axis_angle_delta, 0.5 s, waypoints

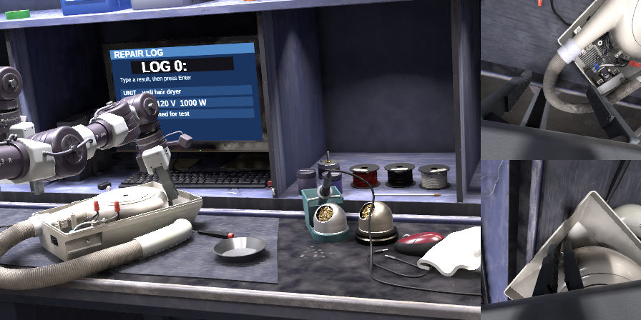R 749 -326 979, 12 -22 -97, -92 -40 -2, 11. L 508 -80 1078, 0 0 -100, 0 -100 0, 104. Camera -829 -1184 1507, 89 38 -24, 37 -92 -10

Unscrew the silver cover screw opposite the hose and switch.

right position: 0.0 0.0 0.0; rotation: 0.60 0.69 -0.41 0.1; gripper: 0.0
left position: 0.0 0.0 0.0; rotation: -0.90 -0.40 0.18 0.1
